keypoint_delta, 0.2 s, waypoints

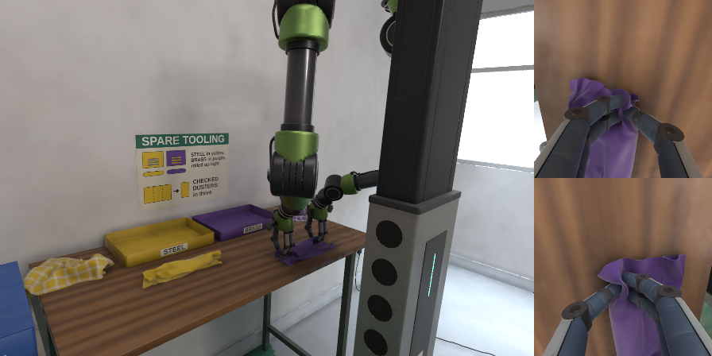R 207 486 1169, 0 100 0, 67 0 -75, 0, tips 0 -9 147, 12 7 148, -12 9 148. L 69 486 1043, 0 100 0, -67 0 75, 0, tips 0 7 146, 12 -6 147, -12 -7 147. Base. Camera 1344, 1 21 98, 100 -4 0

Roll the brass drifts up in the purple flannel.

R498502500t500529482i500478488m500476487 L499502500500501500500501500t500472483i500520489m500522489 B500500500
